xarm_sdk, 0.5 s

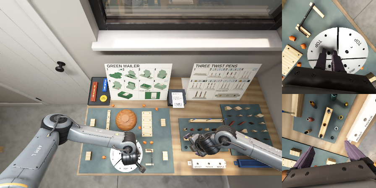R 219 -299 990, 0 0 -100, -86 -51 0, 94. L 167 52 938, 0 1 -100, -52 85 1, 21. Base. Head 0 69. Camera 216 0 1812, 36 0 -93, 0 -100 0
right.set_servo_cartesian([219.2, -299.2, 989.8, -180.0, 0.1, -59.2])
right.set_gripper_position(850)
left.set_servo_cartesian([167.1, 52.4, 938.2, 179.6, 0.1, -148.3])
left.set_gripper_position(185)
base.move(0.0, 0.0, 0.0)
head.move(0.0, 68.7)

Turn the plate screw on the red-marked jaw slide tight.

right.set_servo_cartesian([218.9, -299.1, 989.9, -180.0, 0.1, -59.2])
left.set_servo_cartesian([166.5, 51.6, 938.9, 180.1, 0.1, -101.0])
base.move(0.0, -0.1, 0.0)
